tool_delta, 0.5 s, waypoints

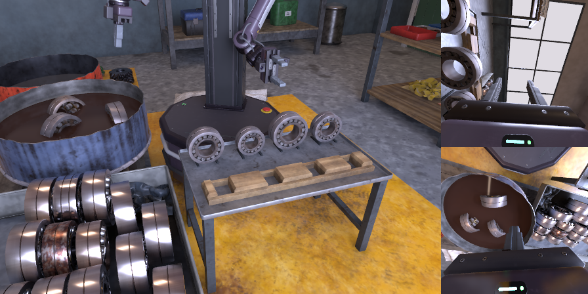R -350 271 1119, -17 98 -12, 60 0 -80, 0. L 190 341 991, 29 0 -96, 0 -100 0, 54. Base. Camera 872, -1 52 85, 100 1 0

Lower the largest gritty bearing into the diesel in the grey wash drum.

R525500617500500500501 L500380500500500500500 B500500500
